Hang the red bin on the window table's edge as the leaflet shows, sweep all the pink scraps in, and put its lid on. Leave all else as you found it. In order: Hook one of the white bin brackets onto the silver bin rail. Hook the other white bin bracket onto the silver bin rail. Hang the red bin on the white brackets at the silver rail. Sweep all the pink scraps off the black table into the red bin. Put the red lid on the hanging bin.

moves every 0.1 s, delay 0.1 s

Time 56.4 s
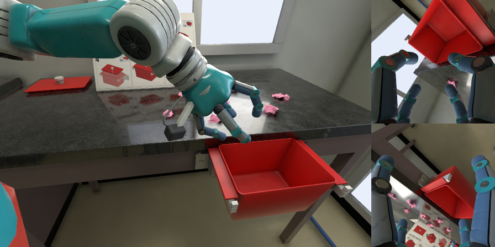C535 R603544281493585552401500487126t500427623i572500623m500572623r428500623e618511182 L524544314569572506428568511060t500537623i537500623m500464623r463500623e418501331 E540534

L472484536526528495500
L475488536528527494500
L478491536529525494500
L479494535531523495500
L481496534532521496500
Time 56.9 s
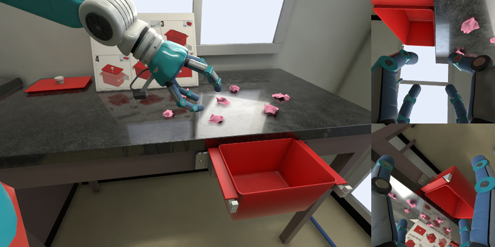C535 R603544281493585552401500487126t500427623i572500623m500572623r428500623e618511182 L511539333578562505454551573060t500537623i537500623m500464623r463500623e403476329 E540534

L482498532534519497500
L482500531535516498500
L482503529536513500500
L483504527537510503500
L483506524538508505500
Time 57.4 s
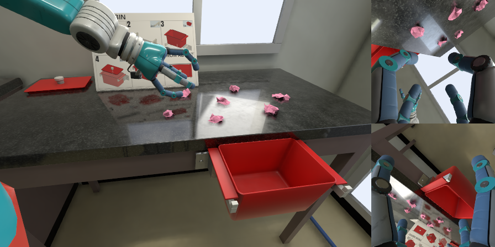C535 R603544281493585552401500487126t500427623i572500623m500572623r428500623e618511182 L501540350582554520481492598060t500537623i537500623m500464623r463500623e396476325 E540534

L483507522538506507500
L483508521537503508500
L484507521537502510500
L484507520537500512500
L485506520536498513500
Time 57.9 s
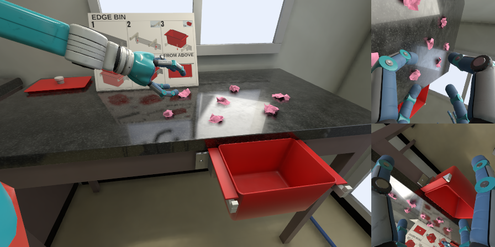C535 R603544281493585552401500487126t500427623i572500623m500572623r428500623e618511182 L493544363576544549495429570060t500537623i537500623m500464623r463500623e389490317 E540534

L485505519535495514500
L485504519534494515500
L488503516530495513500
L491503512523496510500
L495501506513497505500
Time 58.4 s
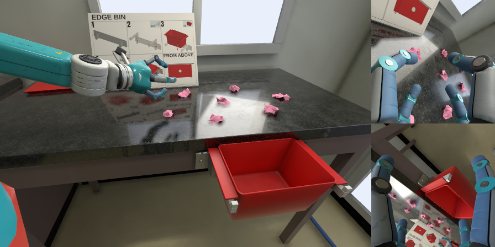C535 R603544281493585552401500487126t500427623i572500623m500572623r428500623e618511182 L485547373562525574513403521060t500537623i537500623m500464623r463500623e390503313 E540534

L498500502504499502500
hold
L500499499500500500500
hold
hold
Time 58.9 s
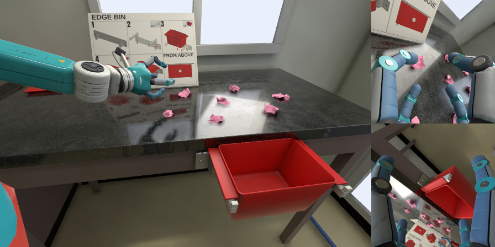C535 R603544281493585552401500487126t500427623i572500623m500572623r428500623e618511182 L485547373561523576514403518060t500537623i537500623m500464623r463500623e390504312 E540534

hold
Lt500491502i497500502m500503502r503500502
Lt500472502i491500505m500509506r509500505
Lt500456496i486500507m500514507r514500507
Lt500449484i485500505m500515505r515500505
Li487500502m500513502r513500502
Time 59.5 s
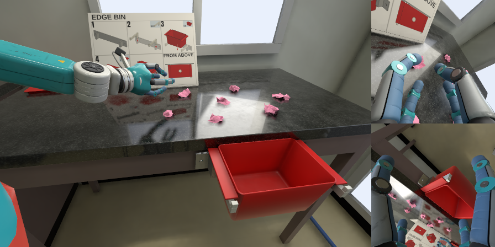C535 R603544281493585552401500487126t500427623i572500623m500572623r428500623e618511182 L485547373561523576514403518009t500495622i527500630m500473631r472500631e390504312 E540534

hold
Li496500500m500508499r504500500
Lt500493494i497500500m500507499r503500500
Lt500494495m500505499
L499504498
L498510497500499500500t500495496m500504499
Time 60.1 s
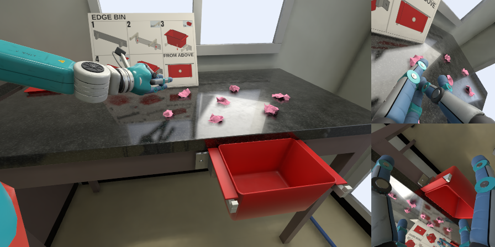C535 R603544281493585552401500487126t500427623i572500623m500572623r428500623e618511182 L485547373561523576514403518000t500481614i519500631m500475632r481500631e390504312 E540534

L497519495500497500500
L497525494500496500500t500498498m500503499
L497526493500496500500t500496496
L497523494501497500500m500503499
L498516497501498499500t500498498m500504499
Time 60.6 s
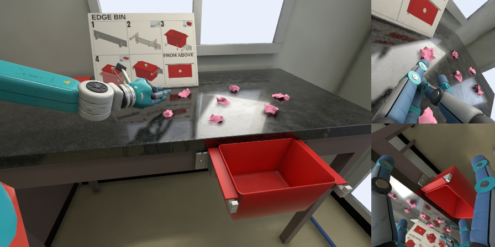C535 R603544281493585552401500487126t500427623i572500623m500572623r428500623e618511182 L484559370557523579514403519000t500480613i518500631m500475631r482500631e392515307 E540534

L502509498m500504499
L513503493500498500500
L526502485499497500500m500503499
L535502480499494500500m500503499
L539502479499491500500m500503499
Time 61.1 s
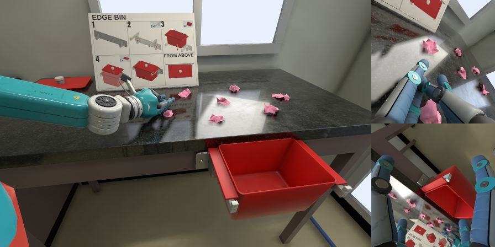C535 R603544281493585552401500487126t500427623i572500623m500572623r428500623e618511182 L490562366553522582512403518000t500481614i518500631m500478631r482500631e399523306 E540534

L540502480499491500500m500504499
L541502482500493499500
L541502485t500498497m500505500
L542502485
L542501486500502500500t500497496
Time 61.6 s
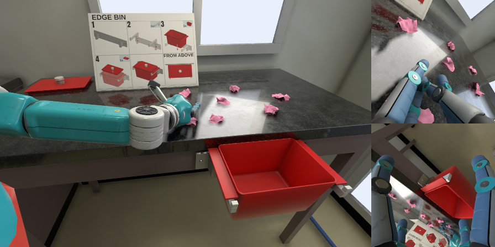C535 R603544281493585552401500487126t500427623i572500623m500572623r428500623e618511182 L511563358544522587510403520000t500482614i518500631m500478631r482500631e420537305 E540534

L541500487500505500500t500495495m500507499
L540499487500508500500m500506499
L540499486500511500500t500495496m500503499
L539498486500513500500m500504499
L538499485500514500500t500494495
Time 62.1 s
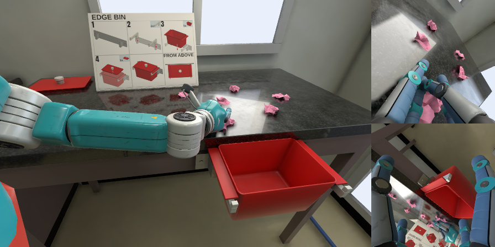C535 R603544281493585552401500487126t500427623i572500623m500572623r428500623e618511182 L533563350555522581513403518000t500483615i518500631m500478631r482500631e434539306 E540534

L537499482500515499500t500494496
L536499480500514500500m500504499
L535499478500509500500
L534499477t500496497
L531494478m500503499
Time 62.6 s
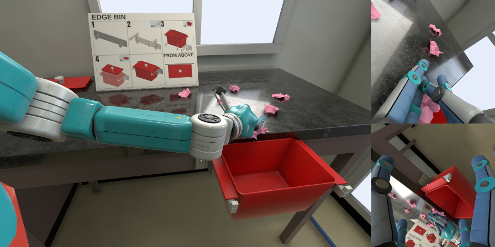C535 R603544281493585552401500487126t500427623i572500623m500572623r428500623e618511182 L552563341570522567516403515000t500482615i518500631m500478631r482500631e443538308 E540534

L524486482
L509473494500498500500m500503500
L493465506500496500500
L475474521500490500500m500503500
L462488532500484500500
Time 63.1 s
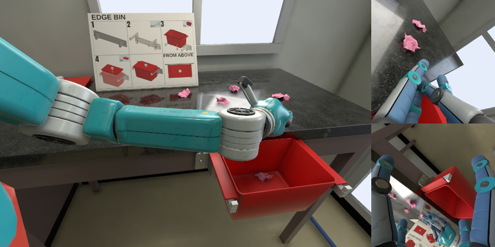C535 R603544281493585552401500487126t500427623i572500623m500572623r428500623e618511182 L559552337568522570516403516000t500481614i518500631m500474632r482500631e450537308 E540534

L455496538500481500500
L454498540500480499500m500504499
L454499540500480499500
L454499540500480500500t500498498
L455499540500480500500
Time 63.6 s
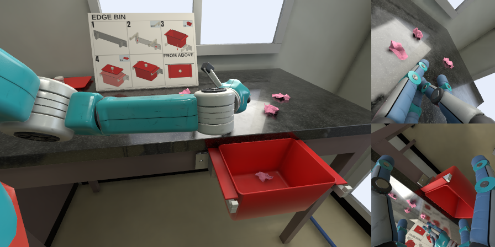C535 R603544281493585552401500487126t500427623i572500623m500572623r428500623e618511182 L535551358540523589509403521000t500481614i518500631m500474632r482500631e441537309 E540534

L455499540500480500500t500498498
L454499540500480500500
L454499540500480500500
L455499541500480500500
L456498541500480500500
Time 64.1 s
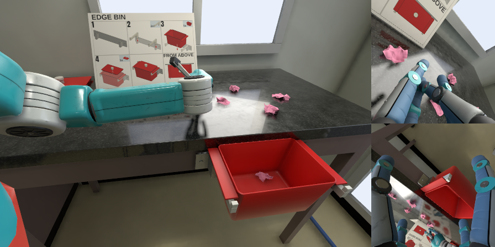C535 R603544281493585552401500487126t500427623i572500623m500572623r428500623e618511182 L509551381504523597501403523000t500481614i518500631m500475632r482500631e437535311 E540534

L458498538500481500500
L460499534500483500500
L470499525500488500500
L482498516500492500500
L492498507
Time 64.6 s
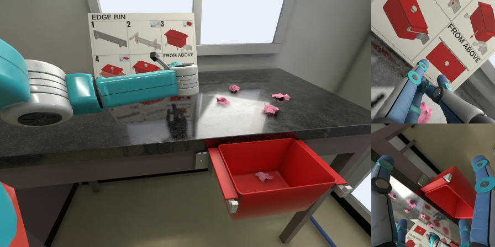C535 R603544281493585552401500487126t500427623i572500623m500572623r428500623e618511182 L489551398476523594495403522000t500481614i518500631m500475632r482500631e439532315 E540534

hold
L499499499
hold
L500499500
L501503501500505500500
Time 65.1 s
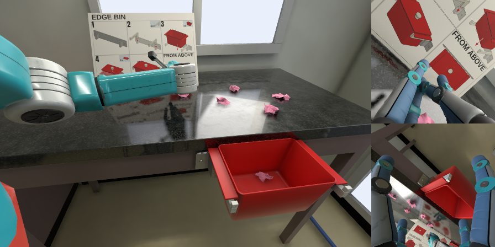C535 R603544281493585552401500487126t500427623i572500623m500572623r428500623e618511182 L488551400474523594494403522000t500481614i518500631m500475632r482500631e439532315 E540534

L502508503500512500500
L503513506501518500500
L504515507501521500500
L504517506500521500500
L503516505500518500500
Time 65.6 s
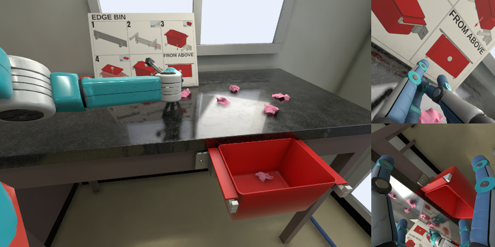C535 R603544281493585552401500487126t500427623i572500623m500572623r428500623e618511182 L491559403504522597501403522000t500481614i518500631m500475632r482500631e428530315 E540534

L501513502500511500500
L503508501500505500500
L515503500500503500500
L528501500500505500500m500502499
L537500500500513500500m500502499
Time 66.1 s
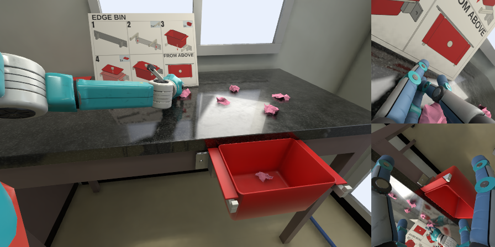C535 R603544281493585552401500487126t500427623i572500623m500572623r428500623e618511182 L497563404517522596504402522000t500482614i518500631m500477631r482500631e430530316 E540534

L540500499500520500500m500503499
L540501496500523500500
L541501492500523500500m500504499
L540501488500522500500t500498497
L539500485500521499500m500505499
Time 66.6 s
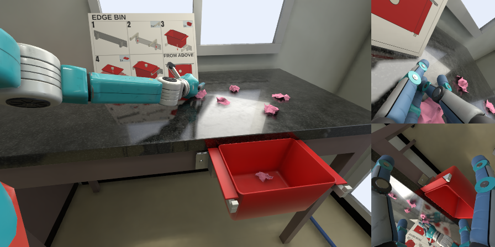C535 R603544281493585552401500487126t500427623i572500623m500572623r428500623e618511182 L519563401553523582513403519000t500482614i518500631m500478631r482500631e434526320 E540534

L537500481500520499500t500497496
L536500477500519500500t500496496
L534500474500517500500t500496496m500505500
L533500471500516499500t500497497
L530499470500514499500m500507499
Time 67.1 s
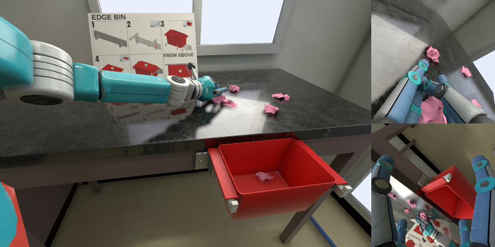C535 R603544281493585552401500487126t500427623i572500623m500572623r428500623e618511182 L538563389577523560518403514000t500483614i518500631m500477632r482500631e440527320 E540534

L527498468501513500500m500505498
L525497467501513500500t500496496m500503498
L523498466500512500500m500502499
L521499464500511500500t500496497m500503499
L520500462500511500500t500496497m500506499
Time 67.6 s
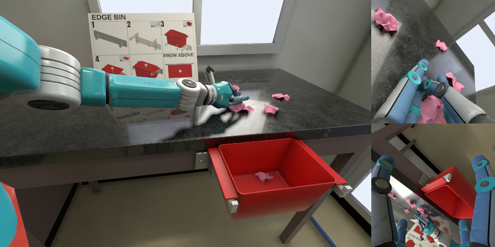C535 R603544281493585552401500487126t500427623i572500623m500572623r428500623e618511182 L550563373587523543521403510000t500482613i518500631m500478631r482500631e442528319 E540534

L518500461500511499500
L516500461500511499500t500496497m500507499
L514499460500511500500t500495497m500506499
L512499459500511500500t500494496m500504499
L509499460500510499500t500495496
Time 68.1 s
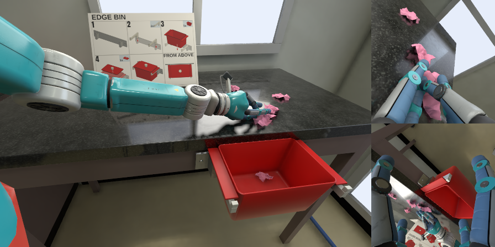C535 R603544281493585552401500487126t500427623i572500623m500572623r428500623e618511182 L560563350595523522522403505000t500482615i518500631m500478631r482500631e443529318 E540534

L507499459500508500500t500497498m500503499
L506497459500505500500t500498498m500502499
L504492463m500505499
L502475477m500507499
L499456495
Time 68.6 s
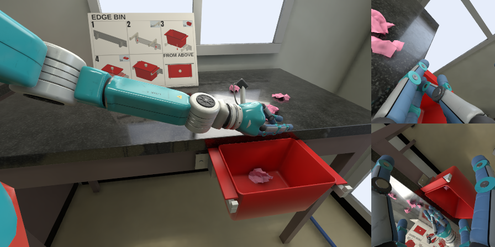C535 R603544281493585552401500487126t500427623i572500623m500572623r428500623e618511182 L563558331596522515522403503000t500482614i518500631m500477631r482500631e443523324 E540534

L498450508t500498497m500505499
L497453513m500504499
L497463512m500501499
L498476509t500497497m500500499
L499487505
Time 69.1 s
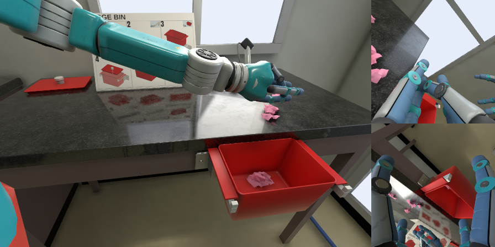C535 R603544281493585552401500487126t500427623i572500623m500572623r428500623e618511182 L562538336596522515522403503000t500482613i518500631m500476631r482500631e442503335 E540534

Lt500497498m500502500
Lt500497498
hold
L500499500
L502501506t500498498m500503500
L504504514500499500500
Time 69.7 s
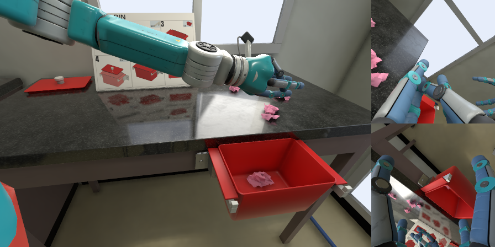C535 R603544281493585552401500487126t500427623i572500623m500572623r428500623e618511182 L562537337596522515522403503000t500480613i518500631m500475631r482500631e442502335 E540534

L509509527500497500500m500503499
L513513539500496500500m500503499
L516516547500495500500
L517517550500494500500
L516517549500494500500m500503500
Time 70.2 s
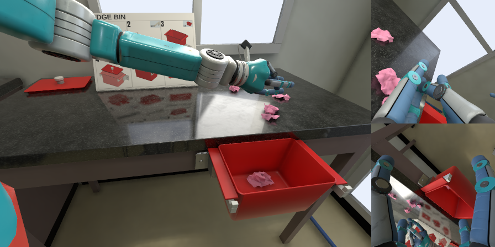C535 R603544281493585552401500487126t500427623i572500623m500572623r428500623e618511182 L570545359595522522522403505000t500480613i518500631m500475631r482500631e452512330 E540534

L514515545500495500500
L509512533500496500500
L505508520500497500500m500503499
L502503510
hold
